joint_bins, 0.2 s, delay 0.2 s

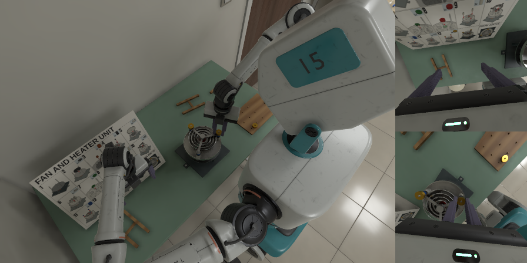R joints 127 11 -125 113 -60 55 142, 354 -34 973, 0 0 -100, -87 -50 0, 24. L joints 113 75 -109 114 -83 91 39, 391 363 999, 0 0 -100, 0 -100 0, 124. Torso joints 391. Camera 59 388 1809, 37 -37 -85, -71 -71 0

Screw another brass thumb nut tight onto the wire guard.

128 128 128 128 128 128 128 78 128 128 128 128 128 128 128 248 128
